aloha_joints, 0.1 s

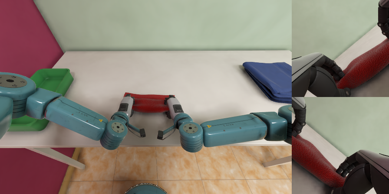R joints 73 39 -106 127 -14 -86 106, 490 -104 826, 48 9 -87, 88 0 48, 36, tips 16 23 124, 21 72 125, 4 76 125. L joints 90 24 -122 122 -3 -91 122, 498 67 825, 48 -8 -87, -88 0 -48, 29, tips 15 -28 123, 21 -70 125, 4 -75 125. Torso joints 242. Base. Head 0 50. Camera 172 0 1291, 64 0 -77, 0 -100 0
[1.566, 0.425, -2.134, 2.128, -0.054, -1.592, 2.128, 0.30, 0.015, -0.028, 0.123, 0.021, -0.070, 0.125, 0.004, -0.075, 0.125, 1.279, 0.675, -1.843, 2.211, -0.240, -1.496, 1.842, 0.37, 0.016, 0.023, 0.124, 0.021, 0.072, 0.125, 0.004, 0.076, 0.125, 0.242, 0.000, 0.000, 0.000, -0.002, 0.872]

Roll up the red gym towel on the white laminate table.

[1.553, 0.411, -2.158, 2.110, -0.110, -1.615, 2.147, 0.15, 0.017, -0.038, 0.121, 0.021, -0.062, 0.123, 0.004, -0.070, 0.124, 1.261, 0.668, -1.859, 2.191, -0.310, -1.500, 1.858, 0.17, 0.016, 0.037, 0.121, 0.021, 0.063, 0.123, 0.004, 0.070, 0.124, 0.242, 0.000, 0.000, 0.000, -0.002, 0.872]
